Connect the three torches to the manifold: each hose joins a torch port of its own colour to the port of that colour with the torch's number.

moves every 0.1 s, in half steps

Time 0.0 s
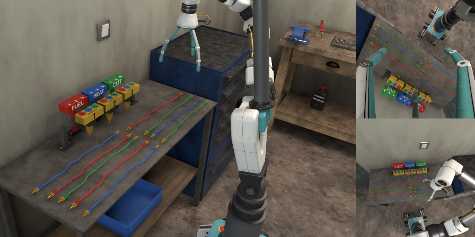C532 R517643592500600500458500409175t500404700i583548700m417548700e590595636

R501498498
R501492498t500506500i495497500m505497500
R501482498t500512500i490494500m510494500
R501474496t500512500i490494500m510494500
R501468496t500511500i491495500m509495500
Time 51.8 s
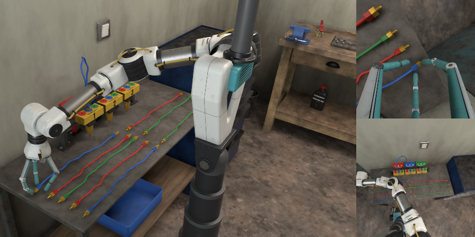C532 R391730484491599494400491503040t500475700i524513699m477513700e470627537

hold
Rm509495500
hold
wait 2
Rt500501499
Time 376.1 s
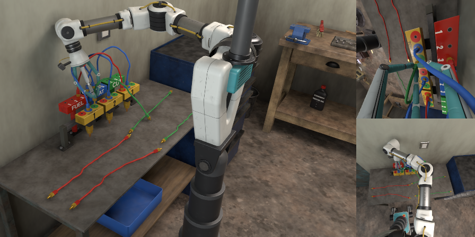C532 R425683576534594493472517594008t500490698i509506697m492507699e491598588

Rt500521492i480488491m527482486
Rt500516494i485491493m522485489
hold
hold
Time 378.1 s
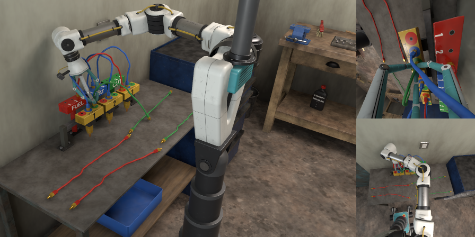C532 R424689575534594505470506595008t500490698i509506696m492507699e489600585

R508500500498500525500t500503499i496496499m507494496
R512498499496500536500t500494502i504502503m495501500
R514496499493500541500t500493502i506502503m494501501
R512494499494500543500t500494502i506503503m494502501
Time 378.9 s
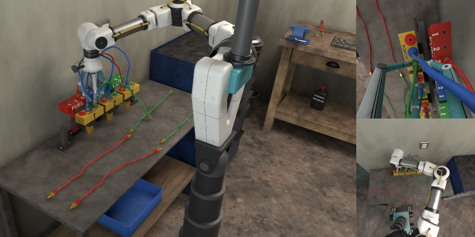C532 R425689575500600500469500595021t500483699i515509700m485509700e509596603

hold
R501496496500500502500
hold
R501496498
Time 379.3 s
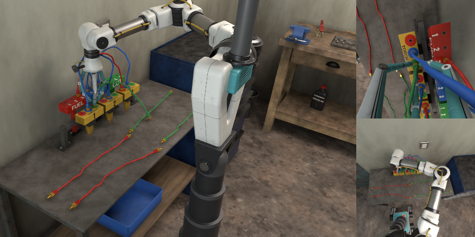C532 R425689575499600500469500595021t500483700i515509700m486509700e510596604

Rt500504500i497498500m503498500
R501498498500492500500t500506500i495497500m505497500
R502496500500486500500t500506500i495497500
R502498500500486500500t500503499i496497498m505497498
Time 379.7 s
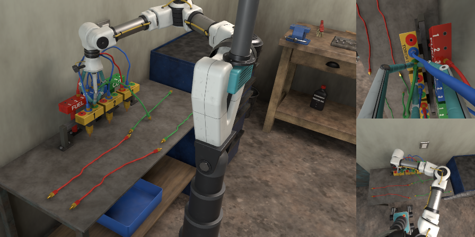C532 R425689575499600500465500594012t500489700i510506700m488507700e510596604

Rt500508496i489493494m513492494
R501498498t500510495i487492493m515492493
Rt500512495i486492494m517491493
Rt500515494i482490492m521489491
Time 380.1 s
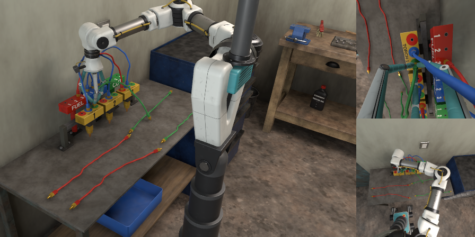C532 R425689575499600500463500593009t500490698i509505698m489506699e511596604

Rt500515494i481489491m521488490
Rm522488490
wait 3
R501494498
hold
hold
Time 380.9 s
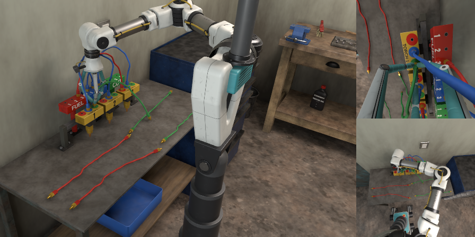C532 R425689575499600500463500593008t500490698i508505698m489506699e511596604

R499494494t500520492i475486488m528484486
R498494492t500521491i474485486m529484485
R498500492i473484486m530483485
R498508492
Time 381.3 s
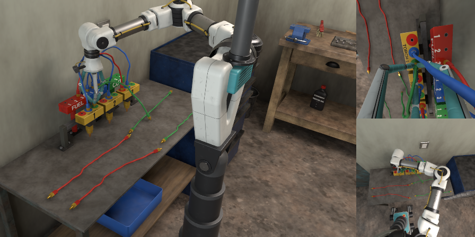C532 R425689575499600500463500593008t500491698i508505698m489506699e510596604

R501518494
R501526494t500523490i470482483m534480481
R501532494t500526488i466479480m538478478e498512499
R501536494t500529486i462477477m541476475
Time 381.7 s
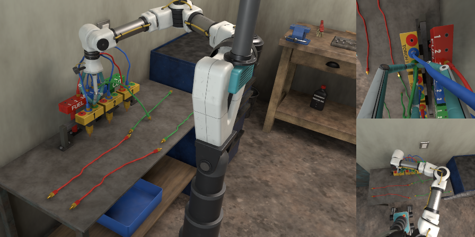C532 R425691575499600500463499593007t500491697i508505698m490506698e510597604

R503534493
Rt500530486m540477477
R503518495500500498500
R503510495
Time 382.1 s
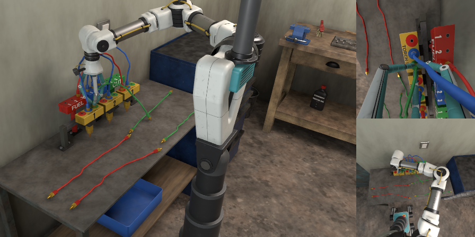C532 R424691575499600501463499593007t500491697i508505697m490506698e509597603

R503504497
R503500497
R503500497
hold
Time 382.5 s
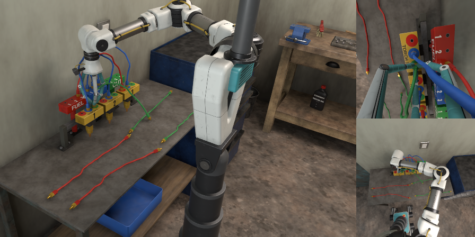C532 R424691575499600500463499593007t500491697i508505698m490506698e509597603

hold
R503498495
R501494496
R501492496
Rt500523490i469482483m532481483
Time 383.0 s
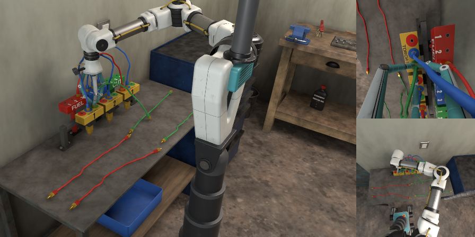C532 R424691575500600500463500593007t500491697i508505698m490506698e509597604

Rt500520492i473484486m529483486
hold
hold
Rt500511496i486492494m515491494
R501496496t500500499i499500500m501500500
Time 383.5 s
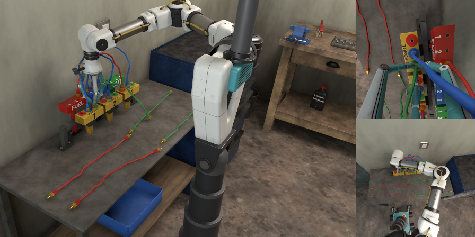C532 R424691575500600500463500593009t500491697i508505698m489506699e509597604

Rt500499500i501500500m499500500
R501494496500500502500t500499500i501500500m499500500
R503494497504500507500t500498500i501500499m499500499
R505492497510500516500t500497500i502501499m499501499
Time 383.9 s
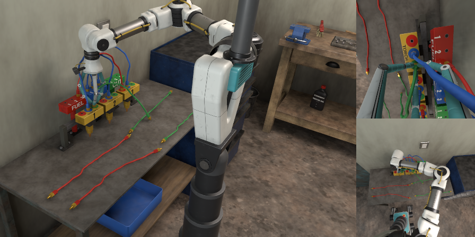C532 R424690575498600501463498593013t500488697i510506698m486508699e510597604

R509490494517500529500t500490501i509505500m493504500
R515482492524500540500t500484502i514508502m488507501
R535464490527500547500i512507501
R559442488528500549500t500492501i507504501e601490546
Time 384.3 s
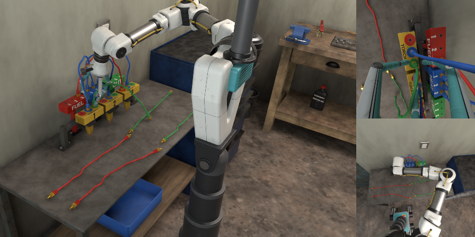C532 R426687575477596514465479591043t500472699i524514699m475514699e518596608

R591428493521500536500e613482543
R615424500510498518500e625476543
R625420510502494500500i501500500e627464534
R627416516497490488500
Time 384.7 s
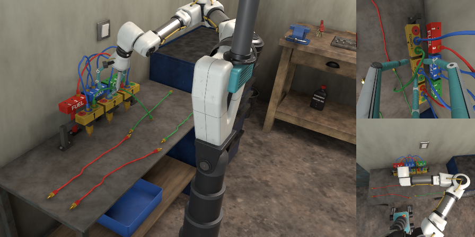C532 R440676576466592520467469589047t500470700i527516700m475515699e536593615

R623410518497480478500
R618408524499470471500
R613426543506452464500
R608454567513434458500
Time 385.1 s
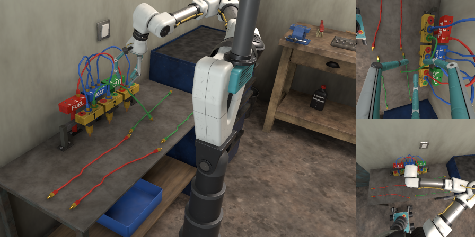C532 R462662582477596515447475581047t500470700i526515700m475515699e554586618

R601486589518418453500e583498503
R594510605520408452500e574508501
R588528611517402451500e560516500
R582544612517398449500e549520501
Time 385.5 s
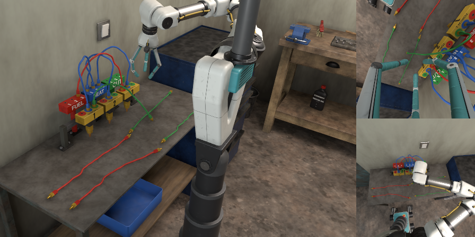C532 R477664599494598518411487543047t500470700i526515700m475515699e566586618

R572564604512394446500
R560588589510392444500
R533612554505402450500
R506632519502418456500
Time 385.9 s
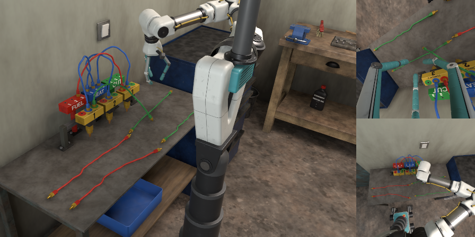C532 R487678612510597523402513489047t500470700i526515700m475515699e568590618

R484642493501438467500e413532504
R473644482500456475500e406534501
R471634482
R474620486501486494500
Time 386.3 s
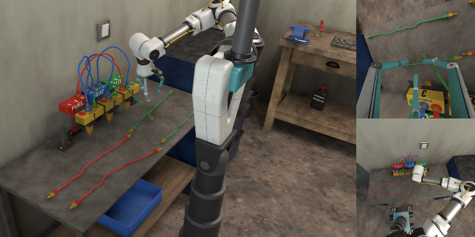C532 R484700611518595526410527466047t500470700i526515700m475515699e553596618

R477600489
R482576492
R488548493
hold
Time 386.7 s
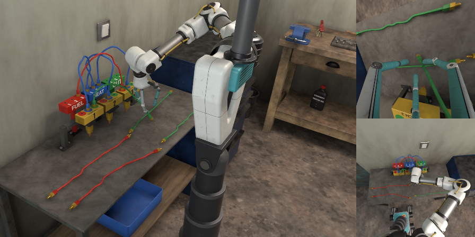C532 R481713610518595527410527465047t500470700i526515700m475515699e545602618

hold
hold
hold
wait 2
R507518494509516502500
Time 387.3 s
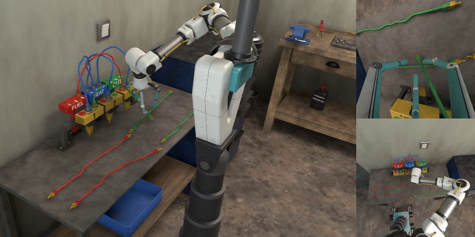C532 R480713610517595527410526465047t500470700i526515700m475515699e545602618

R514538489517528504500
R516554488520534506500
R514556491517530504500
R509548496513520503500e488544494
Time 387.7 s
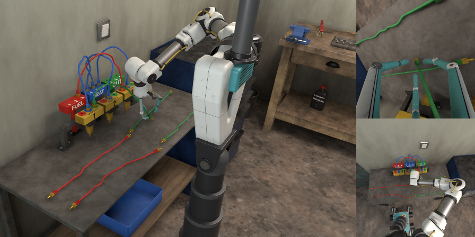C532 R483721609520592532405527483047t500470700i526515700m475515699e541607617

R507536496507512503500e497538497
R504522499e506530499
Re508516500
hold
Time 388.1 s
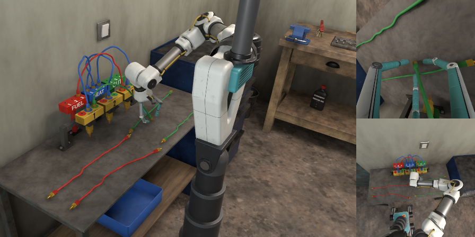C532 R483725609521592534404526487047t500470700i526515700m475515699e541612616

hold
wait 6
R499500496t500506500i495497500m505497500
Rt500511500i490494500m509495500
Rt500512500i489494500m510494500
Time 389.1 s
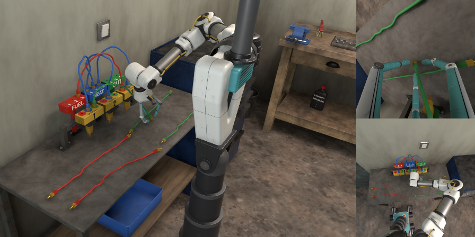C532 R483725609521592533404526487040t500474700i523513700m477513699e541612616

R501496498t500512500i489494500m510494500
Rt500503500i498499500m502499500
R501494498t500507498i491495497m508495497
Rt500503500i498498500m502499500
